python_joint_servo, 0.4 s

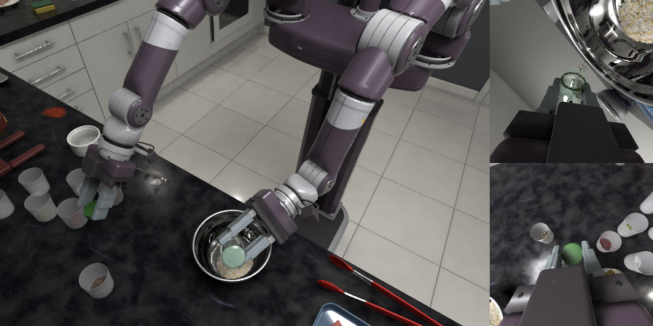R joints 5 77 0 57 2 5 -2, 742 -250 121, 65 -6 -76, -8 -100 0, 41. L joints -11 55 53 51 -6 -57 -138, 665 47 137, 94 -28 -21, 9 77 -63, 42. Torso joints 905. Camera 892 207 670, -58 -36 -73, -55 83 3
right.servo_j([0.090, 1.341, 0.004, 0.998, 0.035, 0.081, -0.041])
right.gripper.move(0.041)
left.servo_j([-0.198, 0.965, 0.916, 0.893, -0.109, -0.994, -2.403])
left.gripper.move(0.042)
torso.move(0.905)

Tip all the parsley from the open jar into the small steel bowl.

right.gripper.move(0.030)
left.servo_j([-0.242, 0.990, 0.918, 0.868, -0.064, -1.005, -2.769])
left.gripper.move(0.032)
